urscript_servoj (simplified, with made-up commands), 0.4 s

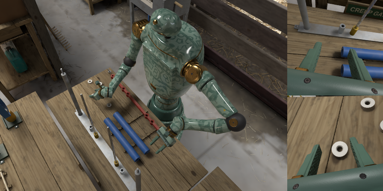R joints 15 14 -26 82 -2 -106 -49, 450 -353 54, 28 -73 -62, -94 -35 0, 56. L joints 44 85 -83 135 3 -54 -73, 408 331 227, 78 -8 -62, -10 -100 0, 52. Torso joints 329. Base. Camera 779 697 1443, -36 -46 -81, -79 61 1
right: servoj([0.2545, 0.2428, -0.4575, 1.4266, -0.0403, -1.8465, -0.8569])
right: rq_move(126)
left: servoj([0.7626, 1.4792, -1.4507, 2.3597, 0.0494, -0.9475, -1.2661])
left: rq_move(136)
set_torso([0.329])
set_base([0.000, 0.000, 0.0000])

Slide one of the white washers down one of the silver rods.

right: servoj([0.2586, 0.2487, -0.4649, 1.4009, -0.0434, -1.8223, -0.8506])
